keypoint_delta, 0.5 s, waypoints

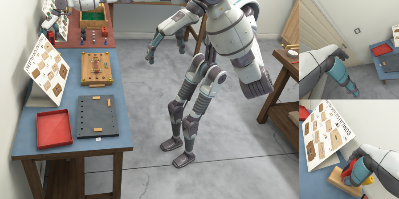R -590 934 1686, 1 100 -1, -70 0 -71, 57, tips 22 19 153, 30 97 155, 6 97 154. L 111 491 859, 0 100 0, 86 0 51, 119, tips 21 14 152, 30 -130 154, 6 -130 154. Base. Camera 1906, 6 64 77, 99 -10 0

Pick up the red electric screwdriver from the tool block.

R500507500495500495505500506t500505500i500495500m500495500 L500500500 B500500500
